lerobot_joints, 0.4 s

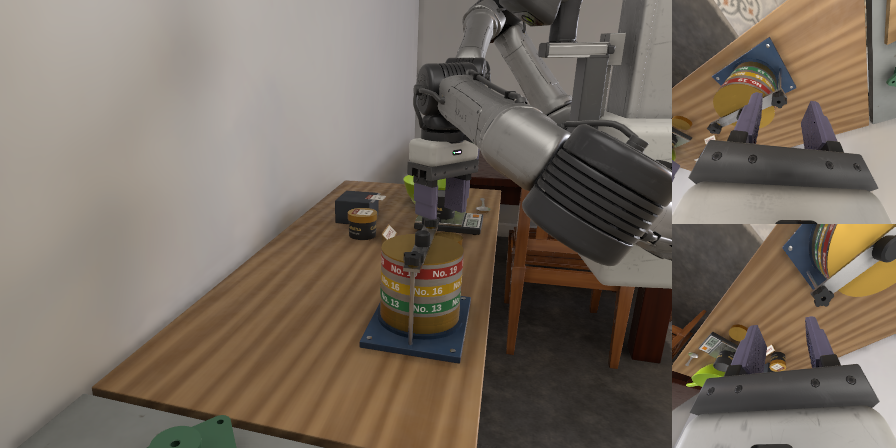R joints 150 21 -119 126 -41 63 119, 318 -52 287, 0 0 -100, 66 75 0, 50. L joints 119 57 -90 127 117 -100 -156, 366 236 288, 0 0 -100, 75 66 0, 50. Torso joints 222. Base. Camera 408 1016 524, 14 -93 -33, -99 -15 -2
{"right_j1.pos": 150.3, "right_j2.pos": 20.7, "right_j3.pos": -119.0, "right_j4.pos": 125.6, "right_j5.pos": -40.8, "right_j6.pos": 63.2, "right_j7.pos": 118.6, "right_grip.pos": 53, "left_j1.pos": 118.6, "left_j2.pos": 56.7, "left_j3.pos": -89.5, "left_j4.pos": 126.6, "left_j5.pos": 117.4, "left_j6.pos": -100.0, "left_j7.pos": -156.3, "left_grip.pos": 53, "t1.pos": 222.1, "forward.pos": 0.0, "left.pos": 0.0, "turn_left.pos": 0.0}

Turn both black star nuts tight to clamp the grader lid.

{"done": true}
